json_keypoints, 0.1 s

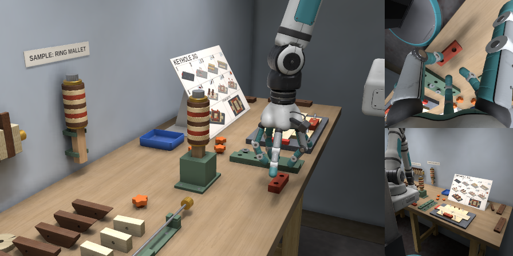R 342 193 914, 0 0 -100, 99 -17 0, 48, tips 0 -32 146, 111 -36 131, 19 26 146, -19 26 146, -112 -36 130. Base. Camera 129 1112 1309, 42 -85 -32, -90 -44 -1
{"arm": {"points": [341.7, 192.9, 1033.6, 308.3, 199.0, 913.5, 375.6, 187.2, 913.6], "thumb": [0.0, -31.8, 146.4], "index": [111.0, -36.1, 130.9], "middle": [19.2, 26.1, 146.4], "ring": [-19.1, 26.0, 146.4], "little": [-111.9, -36.2, 129.9]}, "base": [0.0, 0.0, 0.000]}

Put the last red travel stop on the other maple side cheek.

{"arm": {"points": [341.5, 194.3, 1030.3, 307.8, 199.9, 910.2, 375.5, 189.0, 910.3], "index": [112.5, -37.1, 129.3], "middle": [19.2, 26.2, 146.3], "ring": [-19.9, 26.5, 146.4], "little": [-111.4, -35.9, 130.2]}, "base": [0.0, -0.1, 0.000]}
